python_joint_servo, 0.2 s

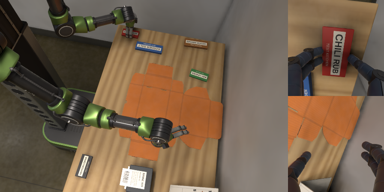R joints 4 28 74 0 -101 -39, 705 -203 177, 53 37 -77, 63 44 64, 106, tips 0 -62 145, 12 61 146, -12 61 146. L joints 35 -9 95 -35 -65 -116, 338 472 16, 0 -1 -100, 0 100 -1, 48, tips 0 32 144, 12 -33 146, -12 -33 146. Torso joints 719. Base. Camera 599 -506 1200, -6 42 -91, 98 20 2
right.servo_j([0.061, 0.480, 1.283, -0.002, -1.761, -0.675])
right.gripper.move(0.106)
right.move_thumb(0.000, -0.062, 0.145)
right.move_index(0.012, 0.061, 0.146)
right.move_middle(-0.012, 0.061, 0.146)
left.servo_j([0.615, -0.165, 1.658, -0.614, -1.130, -2.024])
left.gripper.move(0.048)
left.move_thumb(0.000, 0.032, 0.144)
left.move_index(0.012, -0.033, 0.146)
left.move_middle(-0.012, -0.033, 0.146)
torso.move(0.719)
base.move(0.000, 0.000, 0.000)

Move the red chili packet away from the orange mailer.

right.servo_j([0.063, 0.484, 1.197, -0.002, -1.679, -0.676])
left.servo_j([0.614, -0.165, 1.659, -0.616, -1.130, -2.024])
left.gripper.move(0.034)
left.move_thumb(0.000, 0.008, 0.137)
left.move_index(0.012, -0.010, 0.140)
left.move_middle(-0.012, -0.010, 0.140)
